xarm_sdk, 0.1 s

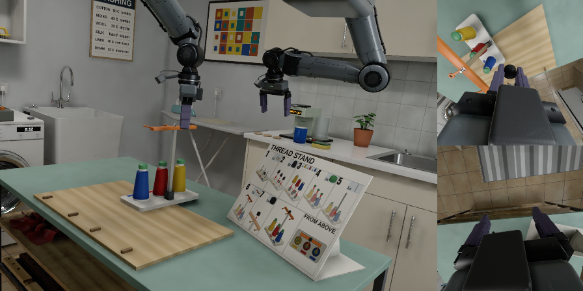R 260 -384 1158, -4 -29 -96, -99 13 0, 94. L 373 62 1116, 0 0 -100, -62 78 0, 27. Base. Camera -309 1013 1280, 49 -85 -19, -85 -52 10
right.set_servo_cartesian([259.8, -384.4, 1158.0, 179.7, -17.1, -97.6])
right.set_gripper_position(847)
left.set_servo_cartesian([372.9, 61.6, 1115.8, 179.8, 0.1, -141.6])
left.set_gripper_position(241)
base.move(0.0, 0.0, 0.0)

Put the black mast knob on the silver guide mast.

right.set_servo_cartesian([259.9, -384.4, 1158.2, 179.7, -17.1, -97.6])
left.set_servo_cartesian([403.3, 34.0, 1124.4, 179.9, 0.2, -150.6])
left.set_gripper_position(0)
